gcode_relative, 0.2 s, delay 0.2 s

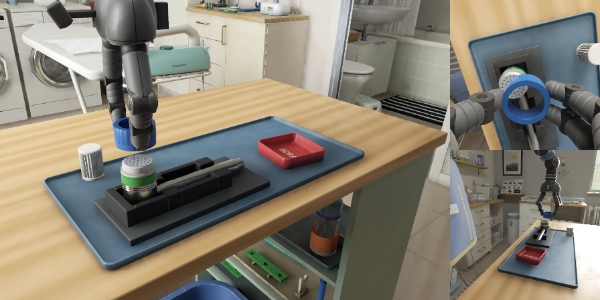R 587 163 132, 0 0 -100, 86 -51 0, 43, tips 0 -34 175, 15 32 178, -15 32 177. Camera 208 477 321, 54 -73 -42, -80 -60 2

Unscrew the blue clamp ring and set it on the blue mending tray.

G91 G1 X16.9 Y-13.1 Z-4.5 A0.0 B0.1 C-7.8 S28.8
